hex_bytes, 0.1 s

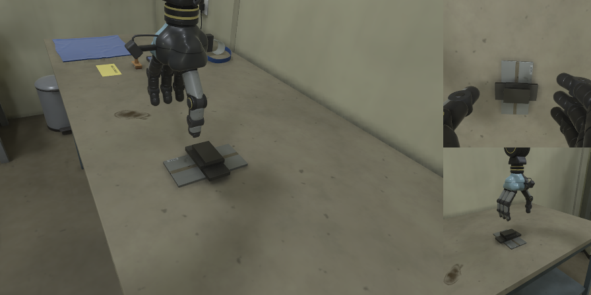R -63 301 547, -1 100 2, -51 -2 86, 115, tips 0 -71 176, 30 68 178, 0 68 178, -30 68 179. Camera 1315, 5 58 81, 100 -9 0

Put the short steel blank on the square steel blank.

done
